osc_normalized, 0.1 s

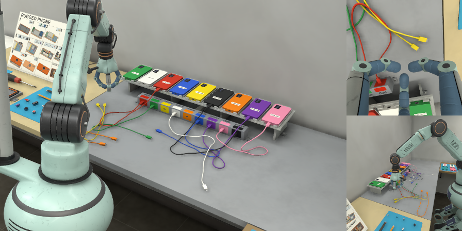R 489 233 95, -1 -1 -100, 77 63 -1, 16, tips 0 -16 133, 14 8 133, -14 8 133. Base. Camera -874 -842 1019, 74 41 -53, 48 -87 0

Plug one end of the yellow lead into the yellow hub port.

[-0.022, 0.060, -0.073, 0.004, 0.004, 0.125, 0.77, 0.000, 0.000, 0.000, 0.000, 0.000, 0.000, 0.000, 0.000, 0.000, 0.000, 0.000, 0.000]
